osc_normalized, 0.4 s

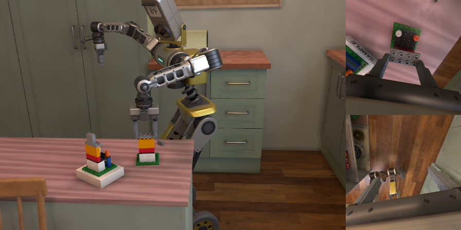R 389 -309 254, 0 0 -100, 0 -100 0, 110. L 332 508 128, 0 0 -100, -96 28 0, 63. Base. Camera 634 1824 725, -28 -89 -36, -95 31 -3

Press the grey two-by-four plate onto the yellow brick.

[0.000, 0.000, 0.000, 0.000, 0.000, 0.000, -1.00, 0.004, 0.006, -0.010, 0.000, 0.000, 0.000, 0.04, 0.000, 0.000, 0.000]
